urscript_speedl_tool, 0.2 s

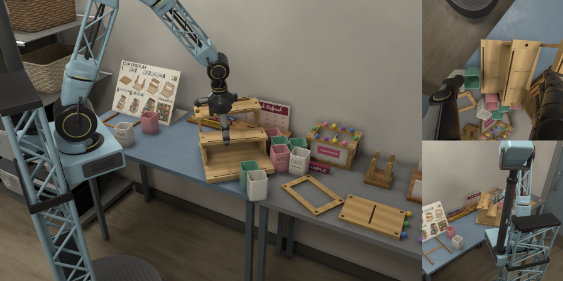R 21 767 1350, 5 99 13, -14 -12 98, 152, tips 0 -74 180, 30 109 169, 0 109 169, -30 109 169. Base. Camera 1020, -2 52 85, 100 3 0

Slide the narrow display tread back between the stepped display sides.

speedl(in_tool([0.010, 0.015, 0.184, -0.13, 0.00, -0.02]), a=5)
rq_move(0)
set_thumb([0.000, 0.005, 0.000])
set_index([0.000, 0.000, 0.000])
set_middle([0.000, 0.000, 0.000])
set_ring([0.000, 0.000, 0.000])
set_base([0.000, 0.000, 0.00])
